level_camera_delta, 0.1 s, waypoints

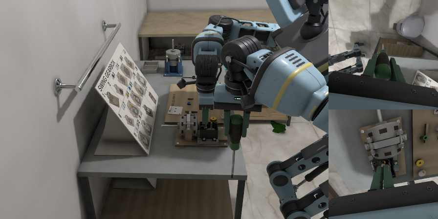R 123 634 992, 0 100 0, 7 0 100, 4. L 165 484 701, 1 100 0, -98 1 21, 31. Base. Camera 721, -2 51 86, 100 3 0

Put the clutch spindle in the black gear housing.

R501501501500499501496 L500499500500500500469 B500500500
